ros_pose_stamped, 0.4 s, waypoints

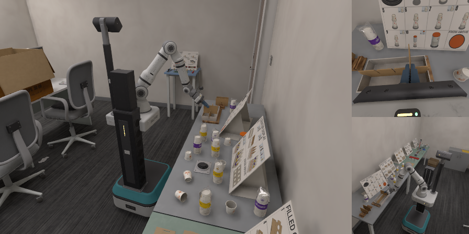R 311 -492 894, 6 -78 -62, -100 -9 1, 2. Base. Camera -1352 -864 1606, 84 33 -43, 37 -93 -1
pose: {position: {x: 0.3106, y: -0.4919, z: 0.8944}, orientation: {x: 0.666, y: -0.605, z: 0.318, w: 0.297}}
gripper: {position: 0.0023}
base: {forward: 0.0000, left: 0.0000, turn_left: 0.000}

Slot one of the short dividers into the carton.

pose: {position: {x: 0.3109, y: -0.4920, z: 0.8631}, orientation: {x: 0.666, y: -0.606, z: 0.318, w: 0.297}}
gripper: {position: 0.0000}
